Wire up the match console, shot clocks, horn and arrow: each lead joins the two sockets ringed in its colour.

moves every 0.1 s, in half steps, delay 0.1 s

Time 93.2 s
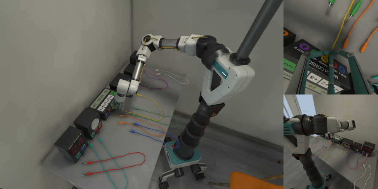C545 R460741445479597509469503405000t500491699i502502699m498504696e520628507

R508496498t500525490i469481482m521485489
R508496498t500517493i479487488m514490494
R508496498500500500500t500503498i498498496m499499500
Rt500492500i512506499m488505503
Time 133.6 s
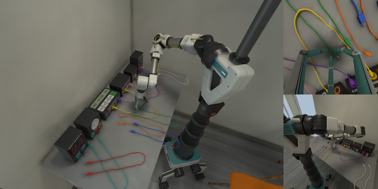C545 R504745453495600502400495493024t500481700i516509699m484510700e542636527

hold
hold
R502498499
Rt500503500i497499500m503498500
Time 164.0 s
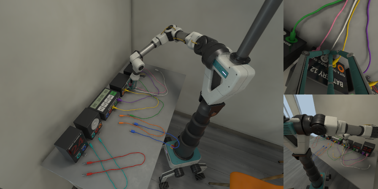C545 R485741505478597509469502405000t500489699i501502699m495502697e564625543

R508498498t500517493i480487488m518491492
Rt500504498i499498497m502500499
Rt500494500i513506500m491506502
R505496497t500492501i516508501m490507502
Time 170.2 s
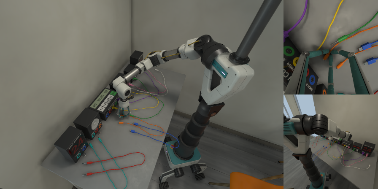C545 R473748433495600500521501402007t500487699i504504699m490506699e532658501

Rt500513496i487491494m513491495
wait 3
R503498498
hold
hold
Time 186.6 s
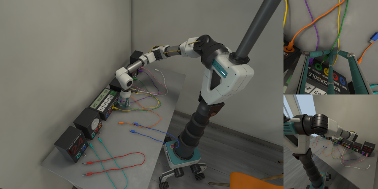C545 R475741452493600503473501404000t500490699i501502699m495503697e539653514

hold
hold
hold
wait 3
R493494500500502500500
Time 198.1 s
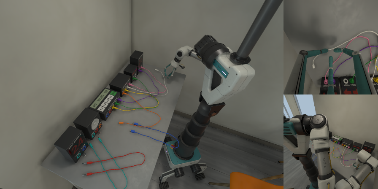C545 R573733545477597511419487444024t500482699i516509700m484510700e665664487

hold
R496498498
hold
hold
R481488507
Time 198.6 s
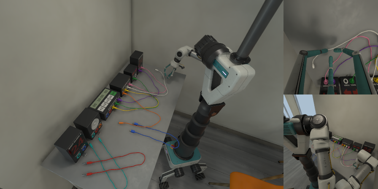C545 R573734545477597511419487444024t500482699i516509700m484510700e665665488

R463478515
R451470523
R452472522
R468480512
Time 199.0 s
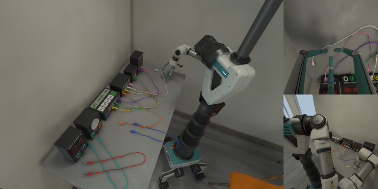C545 R567730548477597511419487444024t500482699i516509700m484510700e660665495

hold
hold
R498496497
hold
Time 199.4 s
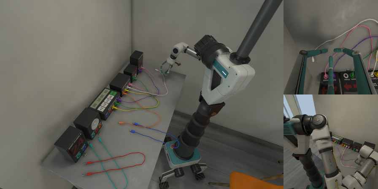C545 R564728550477597511418487444024t500482699i516509700m484510700e659666497

hold
R499498498
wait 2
R494500513500494500500
R488502531500484500500
R480506552500474500500
R473508565500466500500
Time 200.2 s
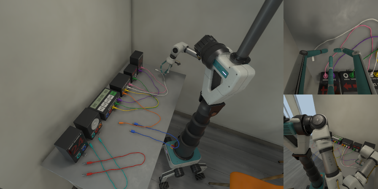C545 R563729553476597510422487439024t500482699i516509700m484510700e656665501

R471508573502462499500
R471508576503462501500
R471508576503462501500
R471508576501462502500
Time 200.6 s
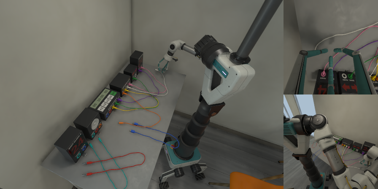C545 R558731566475597504438487423024t500482699i516509700m484510700e649661513

R469508577501462502500
R470508571502464499500
R477506558502470499500
R482502544502476499500
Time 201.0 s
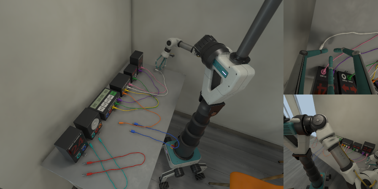C545 R552733580474597498458487410024t500482699i516509700m484510700e639658523

R490500522
hold
hold
R501496497
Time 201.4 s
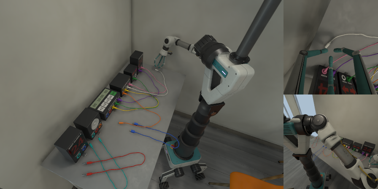C545 R551734584475597496465487407024t500482699i516509700m484510700e636657526

hold
hold
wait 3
R501512497504500491500
R503528498508498479500
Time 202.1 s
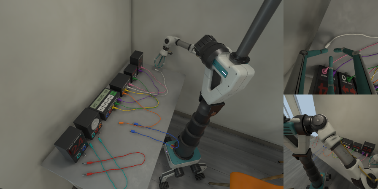C545 R551734584476597497465488407024t500482699i516509700m484510700e636656526

R503540498509498469500
R503544498511498468500e452492529
R503542498507500477500e457502518
R503540498504500488500e468512505
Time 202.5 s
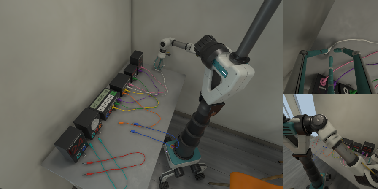C545 R553742584493600502465500406024t500482699i516509700m484510700e630655530

R502532499
R501524497
hold
hold
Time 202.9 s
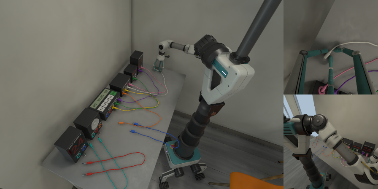C545 R553747585495600503465501406024t500482699i516509700m484510700e628656529

hold
Rt500505500i496498500m505497500
R499498498
R499500498t500505500i495498500m505497500
Rt500505500i495497500m505497500
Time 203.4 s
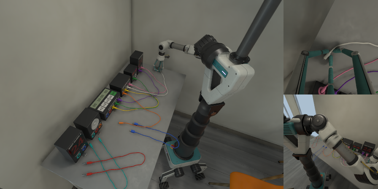C545 R553748585495600503465501406015t500486700i513508700m489507700e628656529

Rt500499500m501499500
Rt500499500i495497500m500499499
Ri495497500
Ri495497500
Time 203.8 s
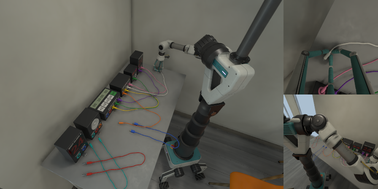C545 R553748585495600503465501406011t500486700i508505700m489507700e628656529

Ri495497500
Ri495497500
Ri495497500
Rt500502499i498498499
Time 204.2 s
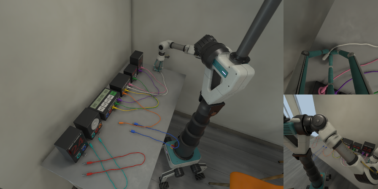C545 R553748585495600503465501406007t500485700i502502700m489506699e628656529

Rt500508497i492495496m508495497
Rt500514495i485490492m516491493
Rt500515495i483489491m517490493
Rt500511496i486491493m512494495
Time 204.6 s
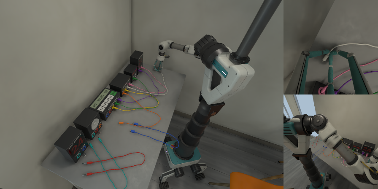C545 R553748585495600503465501406001t500489699i501502699m494503698e628657529

hold
R501498497
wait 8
R501498497
hold
hold
R501484497t500517494i479487489m518490492
R501468497t500522491i474484485m524487488
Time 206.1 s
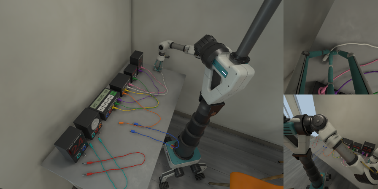C545 R553748585495600503465501406001t500489699i501502699m494503698e628656529

R497440495500498500500i473484484m524486488
R491422485
R470426457500496500500t500522491
R448444429501496502500
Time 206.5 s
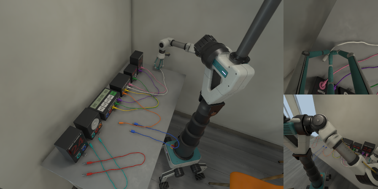C545 R553740584495600503465501406000t500489698i501501699m494503697e631653531

R430466407501496502500
R425476398501496502500e471518501
R424482396500496500500
R424482396498496501500
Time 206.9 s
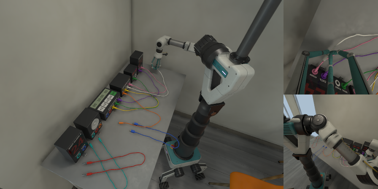C545 R541732567494600504468502405000t500489698i501501699m494503698e628654531

R424482396498496501500
R423484399499496503500
R420496413501496502500
R417512431501496502500
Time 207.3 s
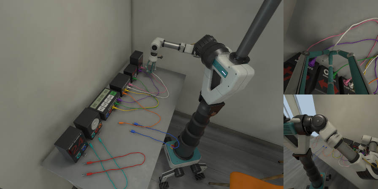C545 R527729549493600504470502405000t500489698i501501699m494503698e619656533

R420534464498496501500
R427552495498496501500
R444554512
R459544513501498502500t500525489i469481481m528485485
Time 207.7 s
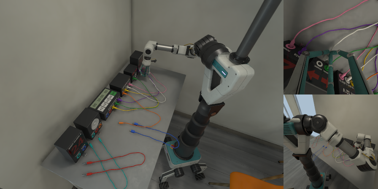C545 R513736544493600503472501404000t500489698i501501699m494503698e606659533

R477524509t500528487i466479478m531482482
Rt500522491i473484484m524487487
Rm524487488
hold
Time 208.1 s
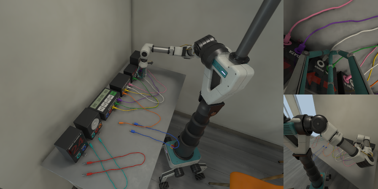C545 R508741546493600504473502404000t500489698i501501699m494503697e603660533

hold
hold
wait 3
R493498500500502500500
R486498499
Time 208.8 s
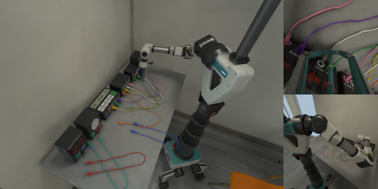C545 R508741546492600504473502404000t500489698i501501699m494503697e603660533

R482498501501502502500
R485498502501502502500
R490498503
R492496502
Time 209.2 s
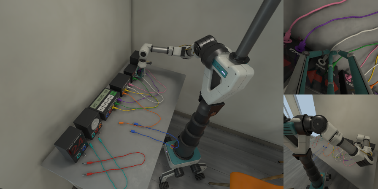C545 R505741546492600504471502404000t500489698i501501699m494503697e600660533

R492496502
R491496501
R494496501
Rt500525489i469481481m528485485
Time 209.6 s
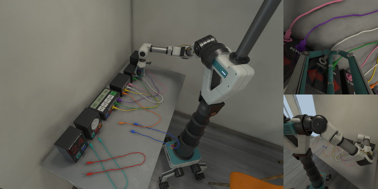C545 R504741547492600504471502404000t500489698i501501699m494503697e599660533

Rt500528487i466479478m531483482
Rt500531486i462477475m535481479
hold
hold
Rm534481480
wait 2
R497496499502500508500t500538481i454473467m542476472
R497496499508500516500t500540479i453472464m544475470
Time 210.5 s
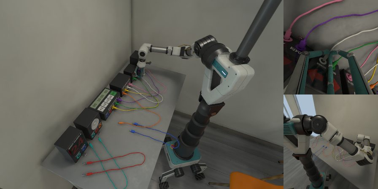C545 R504741547492600504471502404000t500489698i501501699m495502697e599660533

R498496501509500523500i452472463m545475469
R498494501509500523500
R492494502506500515500
R484494505
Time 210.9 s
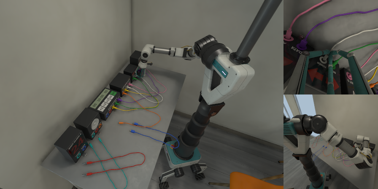C545 R504741547481598508471503404000t500490698i501501699m495502697e607662531

R478492506
R476492507502500503500
R482492506
hold
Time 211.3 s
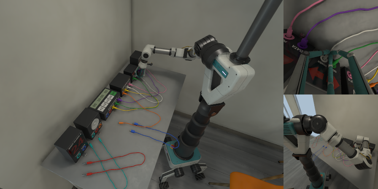C545 R502741547480598509471503404000t500490698i501501699m495502696e606662531

hold
hold
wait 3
R489494502t500533484i459475472m537479477
R496496500t500528487i464479477m531483482
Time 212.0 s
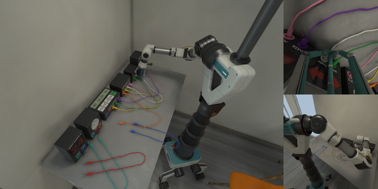C545 R502741548480598509471503404000t500490698i501501699m496502696e606662531

R501496497t500525490i469481481m527485486
R507498496t500523490i471483483m525487487
Rt500516494i481488489m517491492
R504498495500500500500t500503498i500499497m502500499
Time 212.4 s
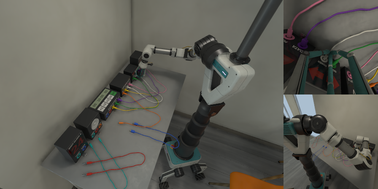C545 R503741547479597510471503404000t500489698i501501699m495502697e607662531

Rt500494501i513507501m491507503
Rt500492501i516508501m490507502
Rt500493502i516508502m492505502
Rt500498501i505503501
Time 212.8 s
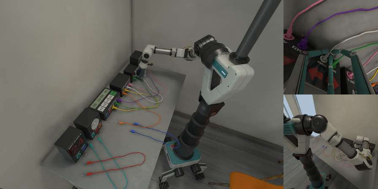C545 R503741547479597509471503404021t500482699i514508699m485508699e608662531

hold
Ri498499500
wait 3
R505478492
R507460480500498500500
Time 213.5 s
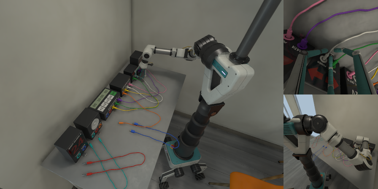C545 R503741547479597509471503404024t500482700i516510700m484509700e608662531

R497452448498494501500
R486460415497490499500
R474468390496488500500e473512493
R470472380496486500500e465516493
